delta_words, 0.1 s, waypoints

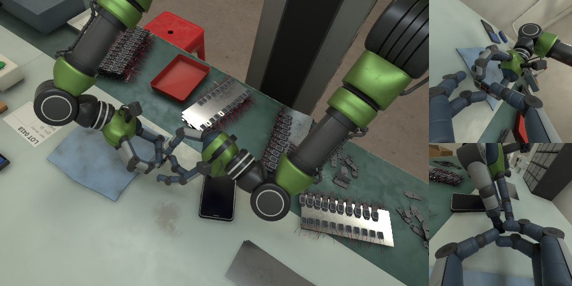R -68 567 302, 74 38 -56, -41 -41 -82, 0, tips 0 -11 129, 12 12 131, -12 -1 127. L -56 526 326, -92 29 26, -3 -74 68, 21, tips 0 -9 135, 12 -66 146, -12 -27 129. Camera 621, 7 84 54, 100 -9 0

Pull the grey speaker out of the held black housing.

R right 1 near 1 tipaway 1t500512492i500486492m500498499 L left 2 away 2 tipaway 0 close 4t500496498i500500500m500501500
